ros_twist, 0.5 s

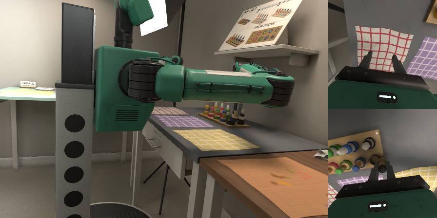R 616 -85 883, 0 0 -100, -9 -100 0, 21. L 500 376 919, 0 0 -100, -10 -99 0, 59. Base. Camera -150 -858 1040, 42 89 -17, 91 -41 8

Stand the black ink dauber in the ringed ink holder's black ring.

right_twist: {linear: {x: 0.000, y: 0.047, z: 0.000}, angular: {x: 0.00, y: 0.00, z: 0.00}}
right_gripper: {position: 0.018}
left_twist: {linear: {x: 0.000, y: 0.000, z: 0.000}, angular: {x: 0.00, y: 0.00, z: 0.00}}
left_gripper: {position: 0.059}
cmd_vel: {linear: {x: 0.000, y: 0.000}, angular: {z: 0.000}}
